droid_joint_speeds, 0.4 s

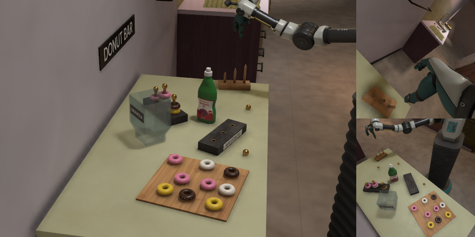R joints 59 52 45 -8 -89 53, 388 -781 271, 0 -5 -100, -11 -99 5, 85, tips 15 -4 124, 23 94 126, 6 98 125, -10 40 66, -21 39 60. Torso joints 451. Base. Camera 1190 1389 935, -20 -87 -45, -98 22 1

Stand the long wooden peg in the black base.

[-1.13, 0.25, 1.00, 0.74, -0.31, 0.67, 0.48, 0.000, 0.040, 0.000, 0.001, -0.033, 0.000, 0.000, -0.037, 0.000, 0.000, 0.000, 0.000, 0.000, 0.000, 0.000, 0.000, 0.000, 0.000, 0.000]
